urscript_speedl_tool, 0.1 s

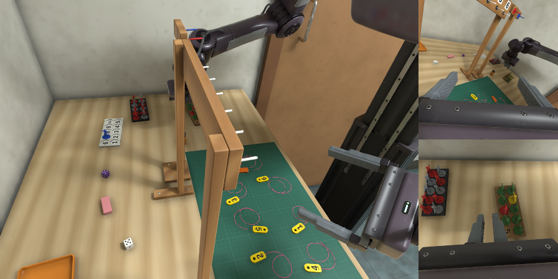R -59 454 741, -14 81 57, 95 -5 31, 14. L 199 302 268, -77 16 62, 52 -40 75, 110. Base. Camera 540, 4 64 77, 100 -6 0

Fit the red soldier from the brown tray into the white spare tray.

speedl(in_tool([-0.017, 0.099, 0.050, -0.22, 0.04, 0.23]), a=5) # right
rq_move(222) # right
speedl(in_tool([0.000, 0.000, 0.000, 0.00, 0.00, 0.00]), a=5) # left
rq_move(0) # left
set_base([0.000, 0.000, 0.00])
